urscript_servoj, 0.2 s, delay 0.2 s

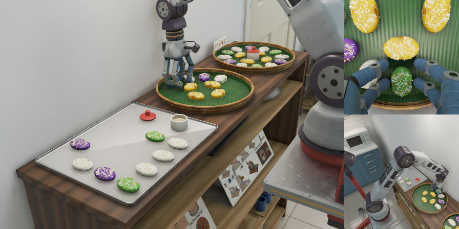R joints 12 37 99 -2 50 -101, 819 -124 24, -9 0 -100, 0 100 0, 40, tips 18 -28 147, 18 28 146, -18 28 147, -18 -28 147. Torso joints 418. Camera 139 914 544, 50 -73 -46, -83 -56 -3
servoj([0.2163, 0.6395, 1.7237, -0.0285, 0.8710, -1.7629])
rq_move(174)
set_thumb([0.018, -0.028, 0.147])
set_index([0.018, 0.028, 0.146])
set_middle([-0.018, 0.028, 0.147])
set_ring([-0.018, -0.028, 0.147])
set_torso([0.418])

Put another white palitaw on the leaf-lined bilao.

servoj([0.2130, 0.6087, 1.7170, -0.0272, 0.9088, -1.7613])
rq_move(164)
set_thumb([0.018, -0.031, 0.147])
set_index([0.018, 0.031, 0.146])
set_middle([-0.018, 0.030, 0.146])
set_ring([-0.018, -0.030, 0.147])
